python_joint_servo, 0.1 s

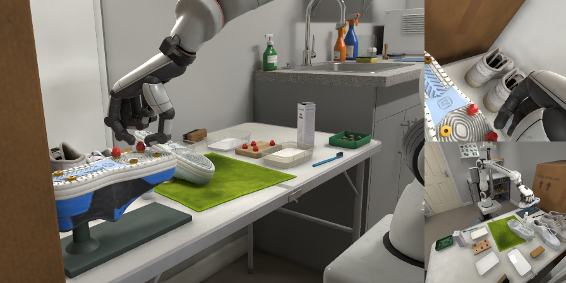R joints -29 -4 114 -21 37 7, 547 269 862, 3 0 -100, 94 34 2, 9, tips 24 45 155, 25 89 156, 9 62 105, -14 57 94, -31 57 81. Torso joints 282. Base. Camera -112 767 1072, 66 -71 -24, -74 -67 -3
arm.servo_j([-0.511, -0.064, 1.995, -0.372, 0.646, 0.128])
arm.gripper.move(0.009)
arm.move_thumb(0.024, 0.045, 0.155)
arm.move_index(0.025, 0.089, 0.156)
arm.move_middle(0.009, 0.062, 0.105)
arm.move_ring(-0.014, 0.057, 0.094)
arm.move_little(-0.031, 0.057, 0.081)
torso.move(0.282)
base.move(0.000, 0.000, 0.000)

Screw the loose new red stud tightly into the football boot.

arm.servo_j([-0.451, -0.061, 1.991, -0.090, 0.620, -0.266])
arm.move_thumb(0.024, 0.045, 0.154)
arm.move_index(0.025, 0.088, 0.156)
arm.move_middle(0.008, 0.062, 0.105)
arm.move_little(-0.031, 0.057, 0.083)
